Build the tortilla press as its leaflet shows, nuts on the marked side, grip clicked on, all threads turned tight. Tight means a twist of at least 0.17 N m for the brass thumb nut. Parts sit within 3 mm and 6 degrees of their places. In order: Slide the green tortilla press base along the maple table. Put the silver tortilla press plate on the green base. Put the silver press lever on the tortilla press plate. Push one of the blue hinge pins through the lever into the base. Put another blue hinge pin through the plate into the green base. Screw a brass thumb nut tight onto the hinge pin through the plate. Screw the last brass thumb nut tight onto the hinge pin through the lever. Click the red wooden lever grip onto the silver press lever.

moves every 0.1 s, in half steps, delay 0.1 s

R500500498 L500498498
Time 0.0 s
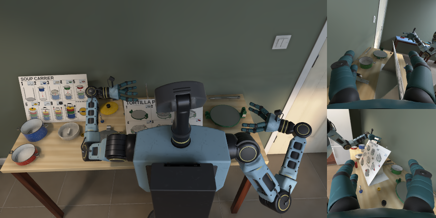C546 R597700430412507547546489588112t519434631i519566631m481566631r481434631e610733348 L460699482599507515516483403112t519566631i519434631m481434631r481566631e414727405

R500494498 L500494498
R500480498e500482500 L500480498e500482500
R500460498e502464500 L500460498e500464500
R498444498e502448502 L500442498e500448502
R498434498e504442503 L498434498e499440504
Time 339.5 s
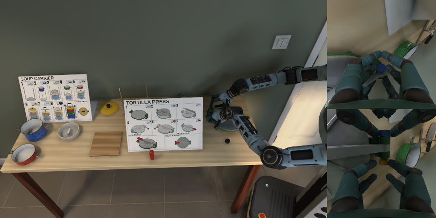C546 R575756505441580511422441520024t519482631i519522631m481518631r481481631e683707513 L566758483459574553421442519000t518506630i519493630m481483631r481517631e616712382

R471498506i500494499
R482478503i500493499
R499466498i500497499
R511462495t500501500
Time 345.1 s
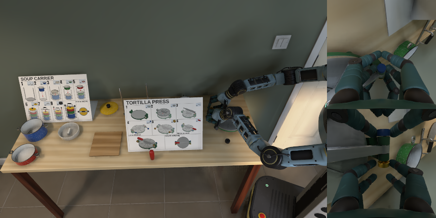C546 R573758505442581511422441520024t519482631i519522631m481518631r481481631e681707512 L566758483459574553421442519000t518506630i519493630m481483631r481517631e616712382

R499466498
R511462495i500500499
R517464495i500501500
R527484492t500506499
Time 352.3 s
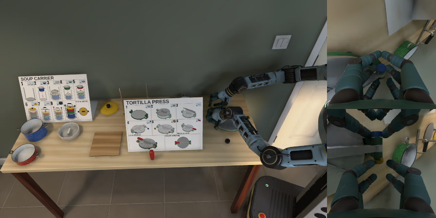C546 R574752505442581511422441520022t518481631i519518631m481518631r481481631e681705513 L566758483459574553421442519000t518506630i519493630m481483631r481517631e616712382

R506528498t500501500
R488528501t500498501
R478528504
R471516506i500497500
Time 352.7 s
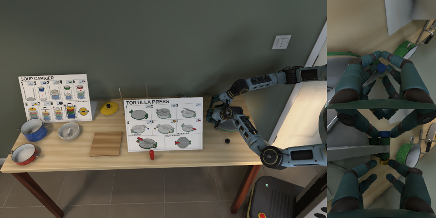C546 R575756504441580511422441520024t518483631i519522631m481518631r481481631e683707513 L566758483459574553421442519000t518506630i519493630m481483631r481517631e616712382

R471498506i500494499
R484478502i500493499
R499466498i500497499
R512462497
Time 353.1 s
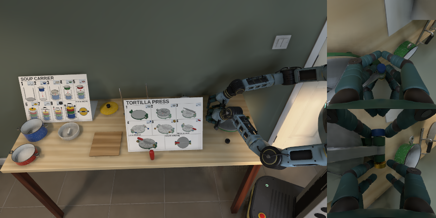C546 R571757505442581511422441520023t518479632i519518631m481518631r481481631e679706511 L566758483459574553421442519000t518506630i519493630m481483631r481517631e616712382

R515464496t500504499i500501500
R526484490t500506498
R537508490t500508498e527502513
R526524490
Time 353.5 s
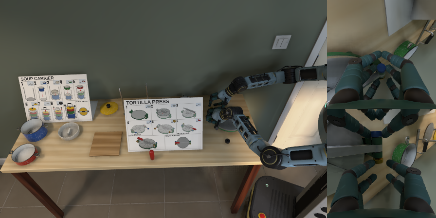C546 R574752505442581511422441520022t518480631i519518631m481518631r481481631e681705513 L566758483459574553421442519000t518506630i519493630m481483631r481517631e616712382

R508528498t500501500
R488528501t500498500
R478528504t500498501
R473516506i500497500
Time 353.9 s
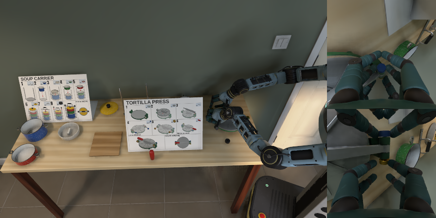C546 R575756505441580511422441520024t518482630i519522631m481518631r481481631e683706514 L566758483459574553421442519000t518506630i519493630m481483631r481517631e616712382

R471500506
R484480502i500494499
R499466498
R511462495i500499500
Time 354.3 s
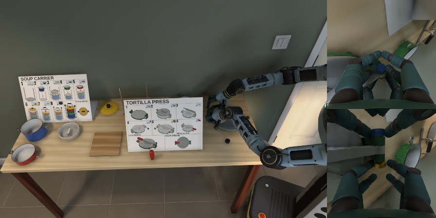C546 R571757506442581511422441520023t518479632i519518631m481518631r481481631e679706511 L566758483459574553421442519000t518506630i519493630m481483631r481517631e616712382

R513462494
R509470495t500506498i500501500
Rt500508497
hold
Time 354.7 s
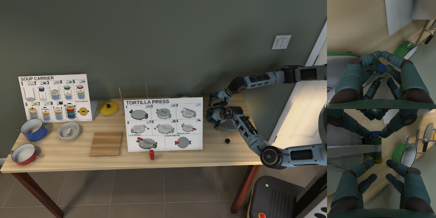C546 R573752505442581511422441520023t518479632i519518631m481518631r481481631e680705513 L566758483459574553421442519000t518506630i519493630m481483631r481517631e616712382

Rt500505498
Rt500504499
hold
hold
R519512493t501503500
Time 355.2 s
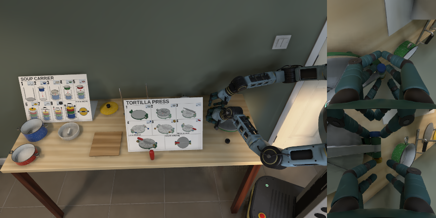C546 R573751505442581511422441520021t518482630i519519631m481518631r481481631e680705513 L566758483459574553421442519000t518506630i519493630m481483631r481517631e616712382

R532524489
R526530490
R508528498t500498500
R488528501
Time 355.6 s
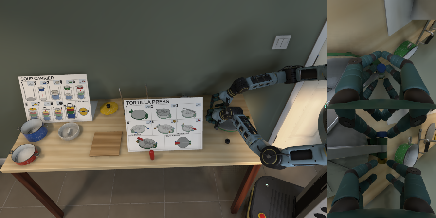C546 R576754504442581511422441520018t519485630i519519631m481518631r481481631e683706514 L566758483459574553421442519000t518506630i519493630m481483631r481517631e616712382

R478528504t499497501
R471518506i500497500
R469500507i500494500
R482480503i500493499
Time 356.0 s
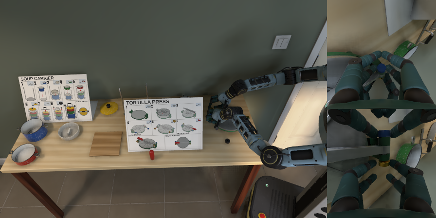C546 R573758505442581511422441520026t519482631i519523632m481518631r481481631e681707512 L566758483459574553421442519000t518506630i519493630m481483631r481517631e616712382

R499466498i500497500
R511462495i500499500
R517464493i500501500
R528484490t500506498
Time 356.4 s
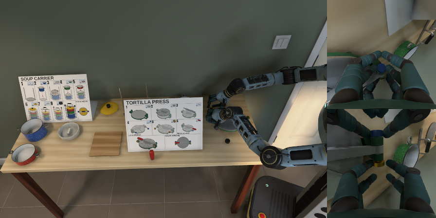C546 R572755505442581511422441520025t518476633i519517631m481518631r481481631e680706512 L566758483459574553421442519000t518506630i519493630m481483631r481517631e616712382

R537506490t501508497
R527524492
R506528498t500501500
R488526501t500498501
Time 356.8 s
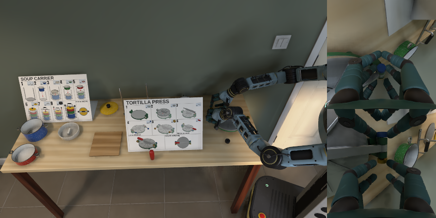C546 R576754504442581511422441520019t519483630i519518631m481518631r481481631e683706514 L566758483459574553421442519000t518506630i519493630m481483631r481517631e616712382

R478528504
R473516506e469494486
R471500506i500494499
R482478503i500493499
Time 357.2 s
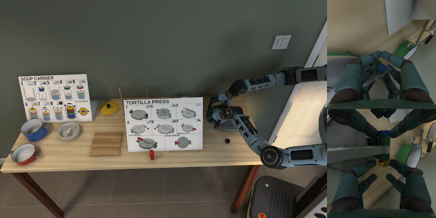C546 R574758505442581511422441520026t519482631i519523632m481518631r481481631e681707512 L566758483459574553421442519000t518506630i519493630m481483631r481517631e616712382

R499466498i500497499
R511462495
R517464493t500504499i500501500
R526484490t500507498
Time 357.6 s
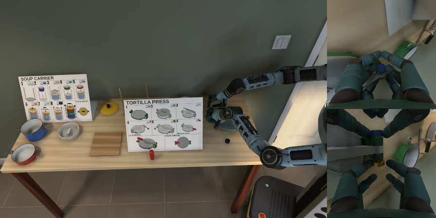C546 R572755505442581511422441520025t519476632i519518631m481518631r481481631e680705512 L566758483459574553421442519000t518506630i519493630m481483631r481517631e616712382

R537508490t500508498
R527526492
R508528498t499500500
R488528501
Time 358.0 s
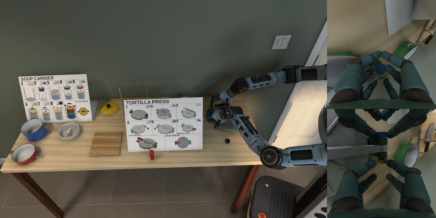C546 R576754504442581511422441520019t519483630i519518631m481518631r481481631e683706514 L566758483459574553421442519000t518506630i519493630m481483631r481517631e616712382

R478528502t500498501
R471516506i500497500
R471498506i500494499
R482478503i500493499
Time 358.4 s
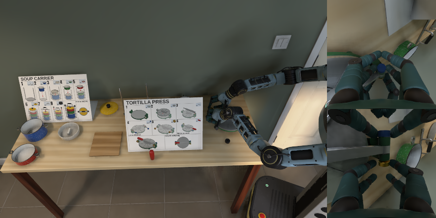C546 R573758505442581511422441520026t518482631i519523632m481518631r481481631e681707512 L566758483459574553421442519000t518506630i519493630m481483631r481517631e616712382

R499466498i500497500
R511462495
R517464493i500501500
R526484490t500507498
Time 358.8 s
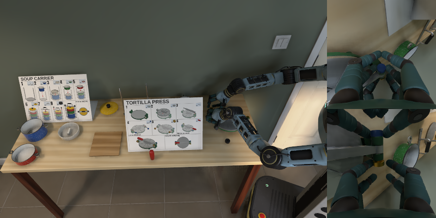C546 R572755505442581511422441520025t519476633i519518631m481518631r481481631e680705512 L566758483459574553421442519000t518506630i519493630m481483631r481517631e616712382

R537508490
R527524492t500506498
R508528498t500501500
R488526501t500499500
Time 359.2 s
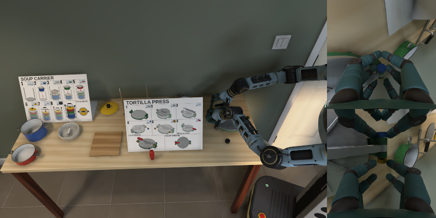C546 R576754504442581511422441520019t519483631i519518631m481518631r481481631e683706514 L566758483459574553421442519000t518506630i519493630m481483631r481517631e616712382

R478528502
R471516506t500498500i500497500
R469500507i500494499
R482480503i500493499
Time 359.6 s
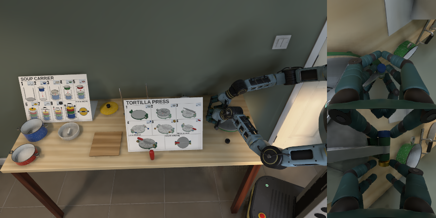C546 R574758505442581511422441520025t519482631i519523632m481518631r481481631e681707512 L566758483459574553421442519000t518506630i519493630m481483631r481517631e616712382

R499466498i500497499e494484510
R511462495t500501500
R513462494t500504499i500501500
R511470495t500507499
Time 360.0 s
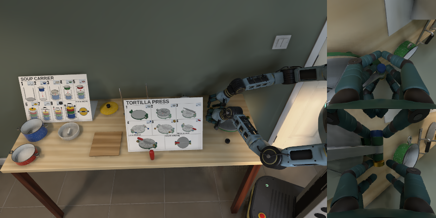C546 R572755505442581511422441520025t519476632i519517631m481518631r481481631e680705512 L566758483459574553421442519000t518506630i519493630m481483631r481517631e616712382

Rt500508498
Rt500508498
hold
hold
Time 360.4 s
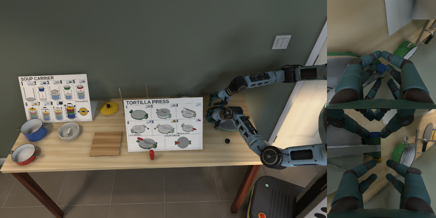C546 R573751505442581511422441520020t519482631i519518631m481518631r481481631e680704514 L566758483459574553421442519000t518506630i519493630m481483631r481517631e616712382

R505502496502500508500t500500501i500502500m500502500r500498500
R511506495504500515500t500499500
R517514493508500527500t500498500
R519520493510500537500t500498500
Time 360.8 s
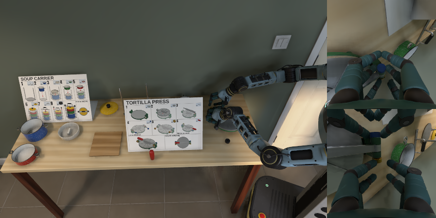C546 R574751505440579511423439520020t519483631i519519631m481519631r481480631e682705514 L566758483459574553421442519000t518506630i519493630m481483631r481517631e616712382

R509524493509500539500t500497500
R499524496508500535500
R489520499
R487516499
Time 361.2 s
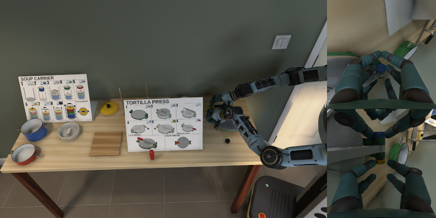C546 R575755505426566515436425517024t519480631i519520631m481520631r481479631e690710514 L566758483459574553421442519000t518506630i519493630m481483631r481517631e616712382

R491508498502500506500
hold
hold
hold
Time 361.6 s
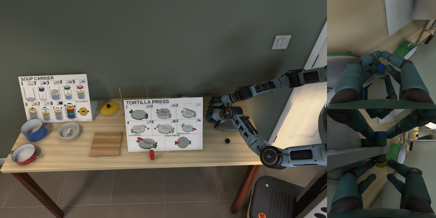C546 R573757505423561516441421516025t519479631i519520631m481520631r481479631e690712512 L566758483459574553421442519000t518506630i519493630m481483631r481517631e616712382

hold
R501498498499500498500t500504500i500496500m500495500r500504500
hold
Rr500504500
R499498498499500498500t500499500i500501500m500496500r500504500
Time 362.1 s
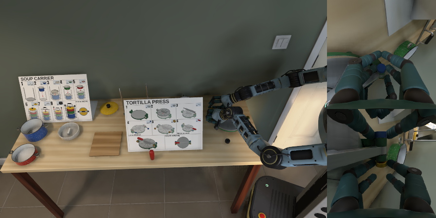C546 R573757505423562516440421516022t519481631i519519631m481518631r481482631e690712512 L566758483459574553421442519000t518506630i519493630m481483631r481517631e616712382

R499498498499500496500t500510496i500484494m500486494r500514494
Rt500520491i500470485m500472485r500528486
R499498498499500490500t500527487i500462477m500466477r500534478
R499496498498500484500t500525488i500464478m500476483r500524484
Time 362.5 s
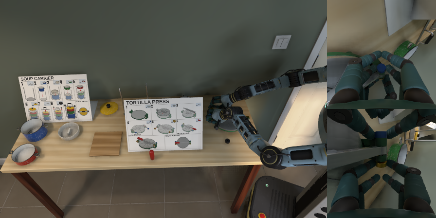C546 R573757505424563515439422516019t519482630i519517630m481506627r481493627e689711512 L566758483459574553421442519000t518506630i519493630m481483631r481517631e616712382

R499496498495500474500i500464479m500477485r500523485
R499496498491500467500t500522490i500466480m500478486r500522486
R499494498490500463500t500521490i500466481m500479487r500521487
R498494499489500460500t500521491i500467482r500520488
